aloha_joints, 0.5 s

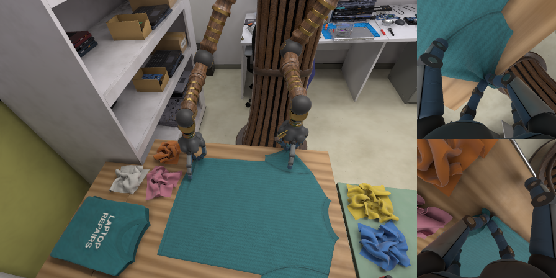R joints 59 29 -69 78 26 -89 -88, 647 -388 818, 0 0 -100, -8 100 0, 0, tips 0 -4 179, 115 0 177, -1 15 178, -116 0 177. L joints -99 30 106 100 -28 -90 85, 500 74 820, 0 -1 -100, 8 -100 1, 0, tips 0 10 178, 116 0 177, 0 -9 178, -115 0 177. Torso joints 554. Base. Camera 1244 -49 1699, -62 -26 -74, -26 96 -11
[-1.732, 0.515, 1.856, 1.739, -0.484, -1.576, 1.481, 0.00, 0.000, 0.010, 0.178, 0.116, 0.000, 0.177, 0.000, -0.009, 0.178, -0.115, 0.000, 0.177, 1.027, 0.501, -1.199, 1.358, 0.461, -1.551, -1.530, 0.00, 0.000, -0.004, 0.179, 0.115, 0.000, 0.177, -0.001, 0.015, 0.178, -0.116, 0.000, 0.177, 0.554, 0.000, 0.000, 0.000]

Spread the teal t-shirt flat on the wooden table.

[-1.812, 0.695, 2.067, 1.843, -0.596, -1.482, 1.335, 0.00, 0.000, -0.018, 0.158, 0.116, 0.000, 0.177, 0.000, 0.029, 0.146, -0.116, 0.000, 0.177, 1.227, 0.389, -1.283, 1.509, 0.369, -1.620, -1.595, 0.00, 0.000, 0.024, 0.158, 0.116, 0.000, 0.177, 0.000, -0.024, 0.148, -0.116, 0.000, 0.177, 0.554, 0.000, 0.000, 0.000]
